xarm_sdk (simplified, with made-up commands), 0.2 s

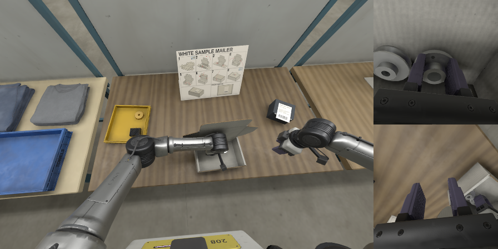R 327 -432 182, 0 -1 -100, -75 66 0, 40. L 357 -157 26, 0 0 -100, -5 100 0, 34. Base. Head -4 66. Camera 219 -4 734, 41 -3 -91, -7 -100 0
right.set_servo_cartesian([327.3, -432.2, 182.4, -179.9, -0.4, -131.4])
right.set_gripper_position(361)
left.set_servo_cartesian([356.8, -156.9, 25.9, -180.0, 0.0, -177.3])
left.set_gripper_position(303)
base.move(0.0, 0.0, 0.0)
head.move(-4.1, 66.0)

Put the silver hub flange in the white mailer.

right.set_servo_cartesian([327.6, -432.1, 181.9, -179.9, -0.4, -131.4])
left.set_servo_cartesian([357.7, -156.2, 24.6, -180.0, 0.0, -177.3])
left.set_gripper_position(412)
